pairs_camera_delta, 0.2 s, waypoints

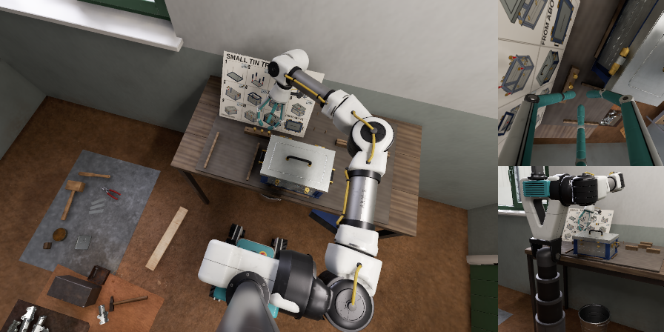R 75 -180 1045, -26 56 79, -37 69 -62, 26, tips 0 -20 199, 17 10 200, -17 10 200. Base. Camera 1050, 0 -36 -93

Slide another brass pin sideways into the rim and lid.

position x=-39 y=-8 z=+30 rotation rx=+2.4 ry=-4.4 rz=+2.5 grip=+1 thumb thumb_x=+0 thumb_y=+0 thumb_z=+0 index index_x=+0 index_y=+0 index_z=+0 middle middle_x=+0 middle_y=+0 middle_z=+0 | base forward=+0 left=+0 turn_left=+0.0
